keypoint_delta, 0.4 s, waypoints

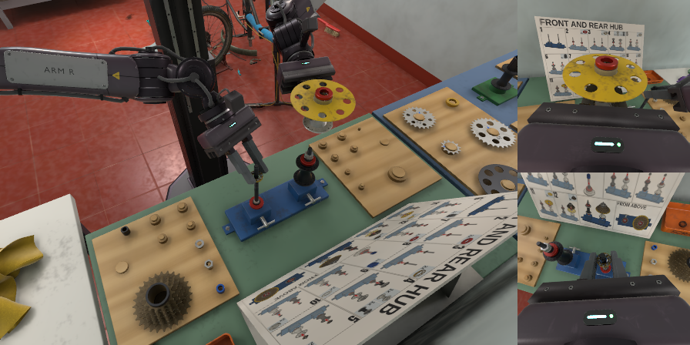R -5 481 366, 51 72 -47, -68 0 -74, 26. L 124 412 469, 24 21 -95, -97 0 -25, 24. Base. Camera 653, 0 80 61, 100 0 0

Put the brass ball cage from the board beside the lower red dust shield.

R500548501485501482517501518 L500500500522499506477499494 B500500500
